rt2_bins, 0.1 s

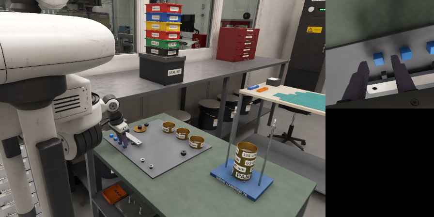R 581 250 883, 25 -3 -97, 11 99 0, 36. Base. Camera 8 -515 1440, 69 62 -37, 68 -73 4

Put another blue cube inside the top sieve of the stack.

0 129 128 124 128 128 128 195 128 128 128
